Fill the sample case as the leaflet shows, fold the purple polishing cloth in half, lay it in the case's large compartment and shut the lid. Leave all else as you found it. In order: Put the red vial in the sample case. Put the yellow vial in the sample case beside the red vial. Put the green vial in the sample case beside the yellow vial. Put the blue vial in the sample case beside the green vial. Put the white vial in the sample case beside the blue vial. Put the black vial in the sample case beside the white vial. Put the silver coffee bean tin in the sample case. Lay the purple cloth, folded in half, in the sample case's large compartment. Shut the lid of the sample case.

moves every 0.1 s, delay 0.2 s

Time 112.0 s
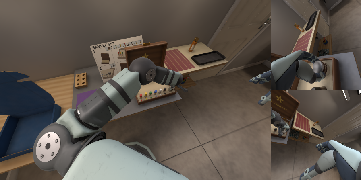C555 R607565296500600500540500592081t513490603i518589604m503590605r489590602e610526211 L572643358500600500452500412033t513483605i521438606m506437605r491464547e507557308 E524555

L498501499t500501500i500499500m500499500
Lt500503500i500497500m500497500
Lt500507500i500493500m500494500r500501502
Lt500506500i499495500m500494500r500502505
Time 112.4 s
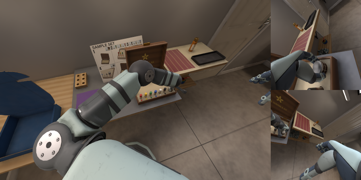C555 R607565296500600500540500592081t513490603i518589604m503590605r489590602e610526211 L571646358500600500452500412036t513485605i521436606m506436605r491464547e507559309 E524555

Lm500497500r500502507
R498500500
R494506503 L499491499r500500504
R488514508 L499481500
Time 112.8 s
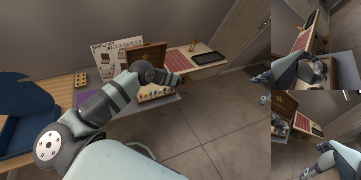C555 R607565296500600500540500592081t513490603i518589604m503590605r489590602e610526211 L571646358500600500452500412047t513490605i520431606m506430605r491466551e507559309 E524555

R482524514 L496470500
R477532519 L492463500
R474536521 L477469500500501500500
R474536521e499504532 L460481499
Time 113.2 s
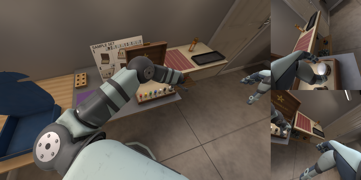C555 R603572300500600500540500591081t513490603i518589604m503590605r489590602e610526215 L571639358500600500452500412048t513491605i520431606m506430605r491466555e505554308 E524555

R473536521 L449491500499502500500
R474536521 L447497500499502500500
R475536521 L447499499500502500500
R475536521 L447499499
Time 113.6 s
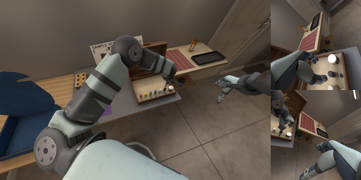C555 R591590311500600499540500591081t513490603i518589604m503590605r489590602e608527232 L554629358500600500450500413048t513491605i520431606m506430605r491466555e489537313 E524555

R475536521 L447499499500501500500
R475536520 L449499499499502500500
R475536521 L458499499
R475536521e484521540 L469500499
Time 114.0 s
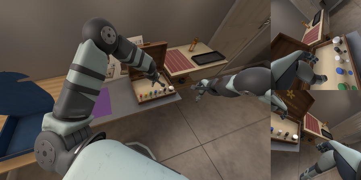C555 R582604319500600499540500591081t513490603i518589604m503590605r489590602e604528245 L534629358500600501449501414048t513491605i520431606m506430605r491466555e476531315 E524555

R477536520 L483500499
R478535520 L494499499
R481529516
R486521510
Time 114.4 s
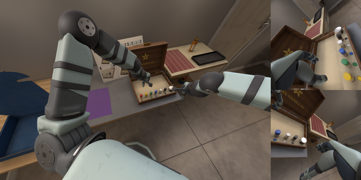C555 R572620328501600499540500591081t513490603i518589604m503590605r489590602e597536261 L521630358500600500447500415048t513491605i520431606m506430605r491466555e466528316 E524555

R492511505
hold
hold
hold
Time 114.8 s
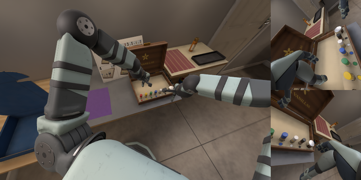C555 R565630334501600500540500592081t513490603i518589604m503590605r489590602e590542270 L520630358500600500447500415048t513491605i520431606m506430605r491466555e465528315 E524555

hold
hold
L500500499
R499498499 L501500499
hold
